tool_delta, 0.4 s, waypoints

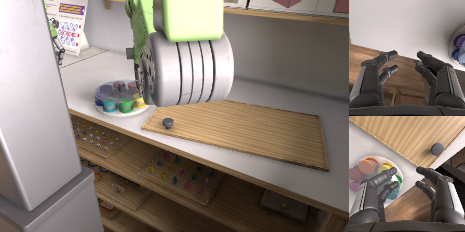R -90 367 781, -1 100 1, 25 1 -97, 41, tips 18 -28 147, 18 28 147, -18 28 147, -18 -28 147. L -463 343 950, 0 100 0, 96 0 -29, 40, tips 18 28 147, 18 -28 147, -18 -28 146, -18 28 147. Base. Camera 1277, 0 52 86, 100 -1 0

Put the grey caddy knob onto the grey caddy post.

R545580518499501462499t500500500i500500500m500500500r500500500 L500500500500500500501t500500500i500500500m500500500r500501500 B500500500
